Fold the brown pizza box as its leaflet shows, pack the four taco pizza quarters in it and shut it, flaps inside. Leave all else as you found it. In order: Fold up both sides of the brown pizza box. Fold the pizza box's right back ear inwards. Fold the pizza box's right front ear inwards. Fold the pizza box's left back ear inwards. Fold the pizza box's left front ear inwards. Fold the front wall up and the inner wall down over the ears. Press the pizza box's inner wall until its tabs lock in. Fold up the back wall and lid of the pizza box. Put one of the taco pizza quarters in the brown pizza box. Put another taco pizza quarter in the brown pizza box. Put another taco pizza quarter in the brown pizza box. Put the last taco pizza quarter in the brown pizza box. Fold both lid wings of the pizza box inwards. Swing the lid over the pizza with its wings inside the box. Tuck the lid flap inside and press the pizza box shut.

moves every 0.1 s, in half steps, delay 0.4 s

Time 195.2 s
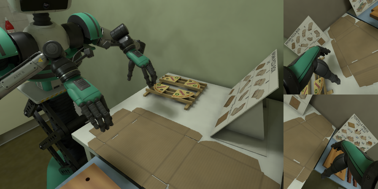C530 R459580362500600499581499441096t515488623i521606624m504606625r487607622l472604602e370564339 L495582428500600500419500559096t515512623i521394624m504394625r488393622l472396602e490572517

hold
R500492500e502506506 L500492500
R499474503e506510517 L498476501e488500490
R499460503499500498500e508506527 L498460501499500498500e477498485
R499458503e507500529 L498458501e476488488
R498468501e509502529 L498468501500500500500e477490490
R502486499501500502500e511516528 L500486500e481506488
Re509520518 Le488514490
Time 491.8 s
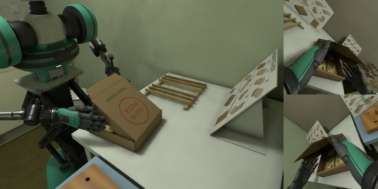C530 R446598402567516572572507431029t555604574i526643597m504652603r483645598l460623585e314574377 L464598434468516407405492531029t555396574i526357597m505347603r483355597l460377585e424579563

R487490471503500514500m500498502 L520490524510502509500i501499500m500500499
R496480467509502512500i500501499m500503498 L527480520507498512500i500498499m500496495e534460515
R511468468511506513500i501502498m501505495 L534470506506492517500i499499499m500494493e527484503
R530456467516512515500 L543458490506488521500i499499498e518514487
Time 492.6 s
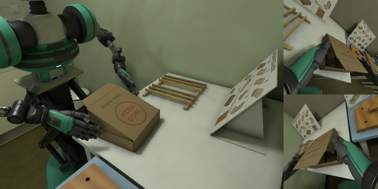C530 R440598395553533578572530438028t555604574i526643598m504651605r483645598l460623585e315558363 L468599442456533416411469534026t555396574i527357597m504353610r483355597l460377585e438566570

L504494499501500502500m500497496
Lm500497496
hold
Lm500497496
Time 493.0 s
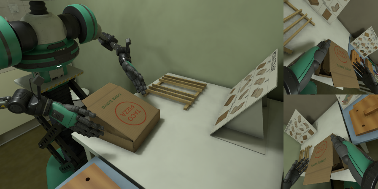C530 R449588388558530576561546435030t555604574i527643597m505653602r483645598l460623585e321564362 L478588438461530413414454523028t555396574i527357596m504349605r483355597l460377585e443572564

R502500499
Rt501500500
Rt511493504i499495506m500498503 L500500500
Rt523469519i497489512m500487511r501494506l501499501
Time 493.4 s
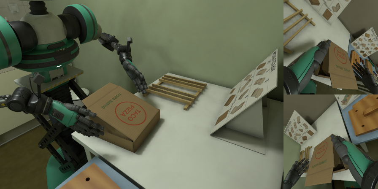C530 R449587388559530575560547435030t555604574i527643597m505653602r483645598l460623585e321564361 L478588438460530413415453523028t555396574i527357596m504350606r483355597l460377585e444572564

Rt515439538i495474522m499473519r502486513l503495506
Rt482415545i495472520m499460519r504477517l507490511
Rt441413532m499472510r504469518l509488512
Rt444439514i499489506m500480505l508487511
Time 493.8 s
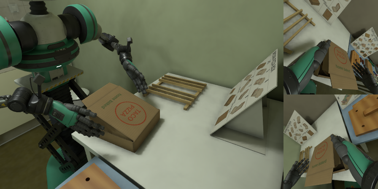C530 R449587388559530575560547435030t558602575i527643598m505653602r483645598l460623585e321564361 L478588438460530413415453523028t555396574i527357596m504350606r483355597l460377585e444572564

Rt467474501i500492503
Rt490488497r500495502
R501498502498498501500t495495498l501498501 L503498497502502499500
R511490513485484506500i500499501m500499500 L517492483508512499500
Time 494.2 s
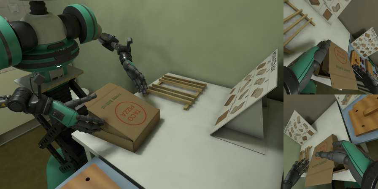C530 R449587388559530575560547435079t553520624i521614621m504615624r486621616l467614595e321564361 L479588438460530413415453523028t555396574i527357596m504350606r483355597l460377585e444572564

R523480521473468513500i500499501 L535486468518522497500
R530476523467462515500i500500501 L548484463522528496500
R529476525467460515500 L548482463522528496500
R527474531466458513500 L543480462521530494500
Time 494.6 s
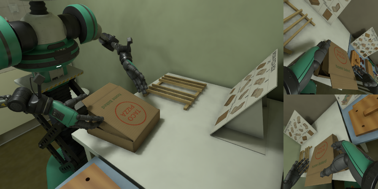C530 R449587388558530576560547435096t518490624i521606624m504607625r487607622l472602603e321564361 L479588437460530413415453523028t555396574i527357596m504350606r483355597l460377585e445572563

R525472531466458513500 L541478461523530493500
R523474532464462512500 L536482459523530493500
R519478533463464510500 L530488456523530493500
R513484536462466506500 L523496453526532495500
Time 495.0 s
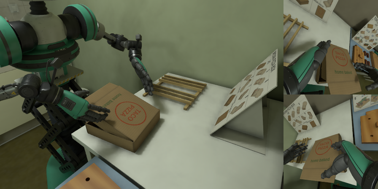C530 R454584393534552578571540442096t515488623i521605624m504607625r487607622l472601604e336564353 L487585430446542427419450531028t555396574i527357596m504350606r483355597l460377585e463571552

R508490538459466505500 L513502450526534495500
R502494540458468501500 L504510447528536494500
R497496544457470499500 L497516448527538492500
R494498545456470497500 L493520447527538492500
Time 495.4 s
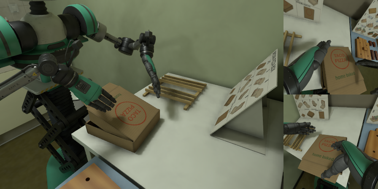C530 R457580399507573568583534455096t515488623i521606624m504607625r487607622l472601604e359569351 L494583423433555450425447541028t555396574i527357596m504350606r483355597l460377585e476572532

R494500545456470496500 L492522445528536494500
R494504541460474496500 L488524447526532495500
R492510535467478498500 L485530450521526494500
R490518525478486498500 L479538455515518494500
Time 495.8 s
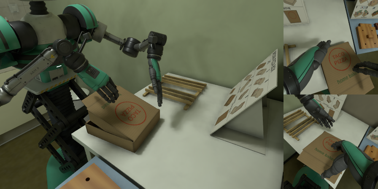C530 R458580407492591542591523467096t515488623i521606624m504607625r487607622l472601604e375567351 L495585413426565482436440548028t555396574i527357596m504350606r483355597l460377585e484567508

R489524517488492496500 L474544459507510495500
R489530511494496496500 L468550461501504497500
R488530509496498495500 L469550465
R493520505 L481532477
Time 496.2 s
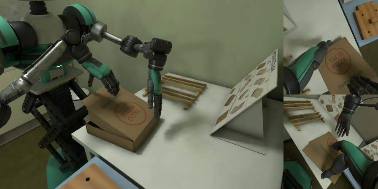C530 R456581414489599511597513480096t515488623i521606624m504607625r487607622l472601604e388564354 L493591402427568513447433551028t555396574i527357596m504350606r483355597l460377585e484560486

hold
R500500500
hold
hold
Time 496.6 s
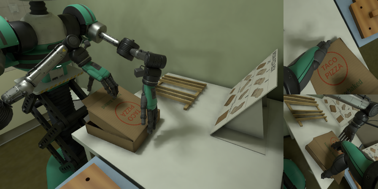C530 R454587417492600504598509483096t515488623i521606624m504607625r487607622l472601604e387566354 L487602394429568520448431551028t555396574i527357596m504350606r483355597l460377585e480561477

hold
hold
hold
hold
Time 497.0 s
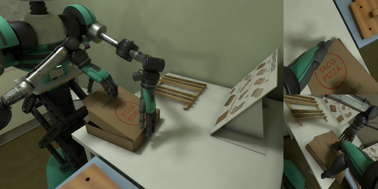C530 R454588417492600504598508483096t515488623i521606624m504607625r487607622l472601604e386567354 L486603393430568519448432551028t555396574i527357596m504350606r483355597l460377585e480562477

hold
hold
hold
hold
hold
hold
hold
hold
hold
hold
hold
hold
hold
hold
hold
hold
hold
Rl500502499
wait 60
R509502496502502499500 L494498500
R519506495 L487496501
R521510492499502496500 L489498500
R516514492495500491500
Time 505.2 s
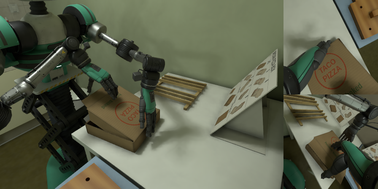C530 R454588417492600504598508483096t515488623i521606624m504607625r487607622l472604602e386567354 L486603393430568519448432551028t555396574i527357596m504350606r483355597l460377585e480562477

R516518492492500484500
R516522492488500479500
R515526490487500477500
R517528489487500477500t497506502 Lm500498497
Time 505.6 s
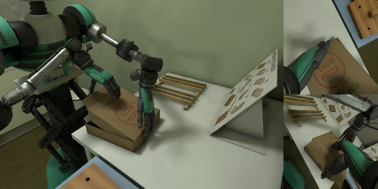C530 R457589416493600504598507482096t515488623i521606624m504607625r487607622l472604602e386567355 L484603393430568519448432551028t555396574i527357596m504350606r483355597l460377585e479562477

R519530488487500477500t495509503 Lm501499498l500503503
R520530486490500478500t493513504 Li500499500m501499499
R521532483491500482500t492518506e482504498
R523530483489502483500t491523508 L486498503503500503500i500501502m501502501
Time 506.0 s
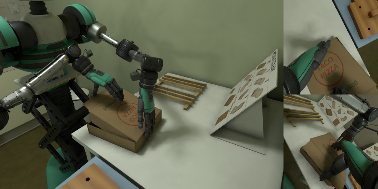C530 R461593414506600496598493482096t519481621i521606624m504607625r487607622l472604602e383569354 L485603393430569519447432551029t555396574i527357596m504347602r483355597l460375582e480562477

R520518486t490526508 Lm501502501r500504504l500506508
R509506495498498494500t492524507i500497501 Lm501503501r500504504l500505507
Rt495518504i500495502 Lm500501502r500503503l500505507
Li500502502m500502503r500503504l501506508
